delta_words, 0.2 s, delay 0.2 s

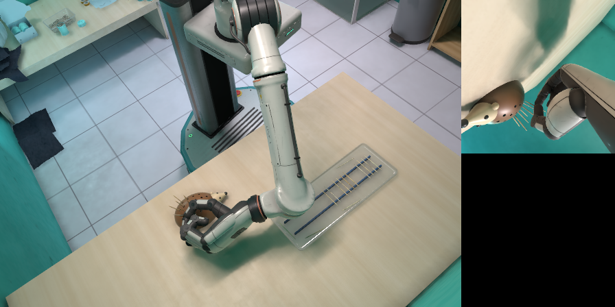R -223 878 394, -89 9 45, -39 36 -85, 0, tips 24 59 155, 27 74 157, 9 62 100, -14 58 89, -31 56 81. Base. Camera 954, -9 83 55, 99 11 0

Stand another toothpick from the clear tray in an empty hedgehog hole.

R down 3 away 1 open 1t502504498i501496498m500500500r500500500l501500499 B500500500
